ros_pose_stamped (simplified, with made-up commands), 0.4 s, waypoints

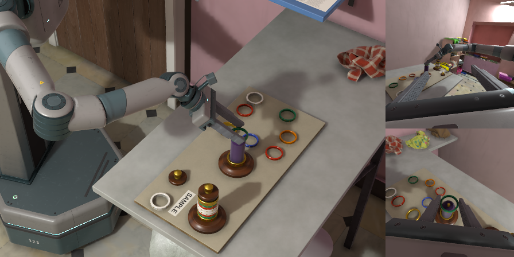R 800 -269 158, 71 17 -68, 22 -97 0, 54. L 498 147 318, 21 -98 -7, -92 -22 32, 128. Camera 988 -1554 1510, -17 67 -72, 97 26 1
right_pose: {position: {x: 0.8001, y: -0.2688, z: 0.1580}, orientation: {x: -0.910, y: -0.103, z: -0.398, w: 0.046}}
right_gripper: {position: 0.0539}
left_pose: {position: {x: 0.4983, y: 0.1473, z: 0.3185}, orientation: {x: 0.636, y: -0.360, z: 0.453, w: 0.510}}
left_gripper: {position: 0.1280}

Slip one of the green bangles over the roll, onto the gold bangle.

right_pose: {position: {x: 0.7995, y: -0.2687, z: 0.1241}, orientation: {x: -0.912, y: -0.103, z: -0.394, w: 0.047}}
right_gripper: {position: 0.0496}
left_pose: {position: {x: 0.4980, y: 0.1473, z: 0.3185}, orientation: {x: 0.636, y: -0.361, z: 0.454, w: 0.510}}
